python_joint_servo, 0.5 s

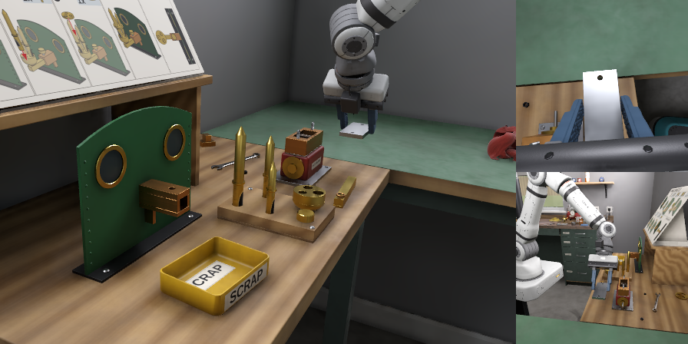R joints 4 22 112 -49 49 -69, 558 -164 922, 9 -58 -81, -99 -16 1, 46. Torso joints 406. Camera 205 720 1132, 52 -79 -33, -82 -57 6
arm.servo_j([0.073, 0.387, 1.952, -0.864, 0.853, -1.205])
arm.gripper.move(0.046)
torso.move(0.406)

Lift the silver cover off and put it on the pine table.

arm.servo_j([0.099, 0.508, 2.021, -1.031, 0.727, -0.998])
arm.gripper.move(0.036)
